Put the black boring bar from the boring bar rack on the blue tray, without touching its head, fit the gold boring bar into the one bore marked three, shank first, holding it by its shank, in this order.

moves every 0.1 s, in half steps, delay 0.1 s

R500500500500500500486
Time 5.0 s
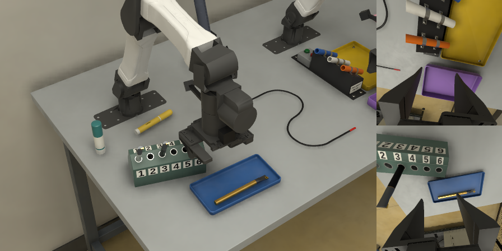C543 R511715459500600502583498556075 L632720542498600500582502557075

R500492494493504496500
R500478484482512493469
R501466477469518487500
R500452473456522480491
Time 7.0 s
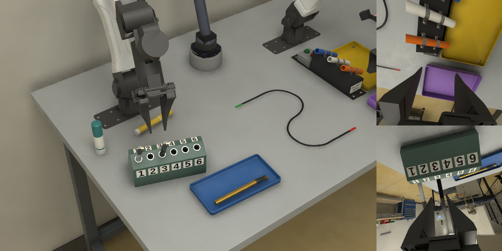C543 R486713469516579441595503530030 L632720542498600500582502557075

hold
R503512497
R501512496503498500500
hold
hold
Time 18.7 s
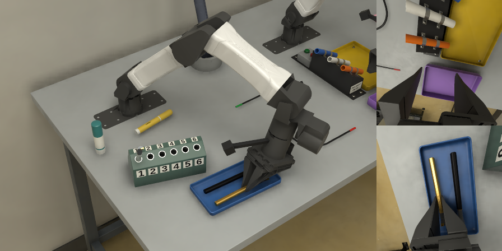C543 R534741451469594488443492582011 L632720542498600500582502557075

R488406508500528482500
R490410499497538473500
R487422494496548465500
R482436490497554463500
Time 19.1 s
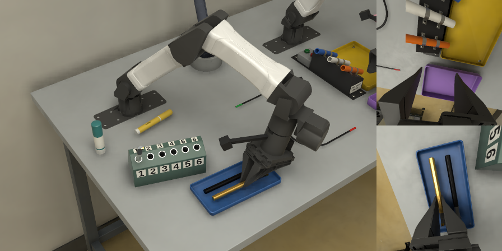C543 R533735452472596492451493587011 L632720542498600500582502557075

R477446490499556462500
R475450492499558462500
R474450496499556462500
R474448499496556462500
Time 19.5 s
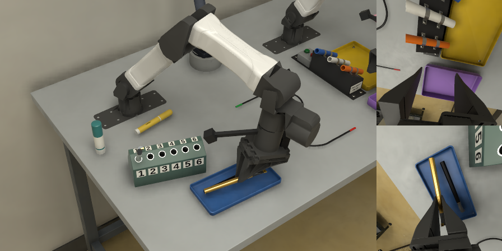C543 R529730450485599497472498596011 L632720542498600500582502557075

R474448499496556462500
R476446497496556462500
R474446496495556464500
R473446495493556462500
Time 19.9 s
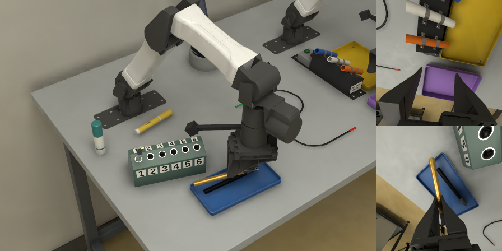C543 R524725450498600499496501600011 L632720542498600500582502557075

R470446498492556464500
R467446498492556464500
R469444497490556465500
R467446492489556464500
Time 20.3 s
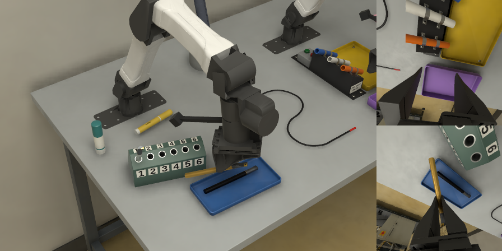C543 R518720449510599496521502598011 L632720542498600500582502557075

R467448492488556465500
R464450493486556467500
R464448493485556468500
R464448493484556470500
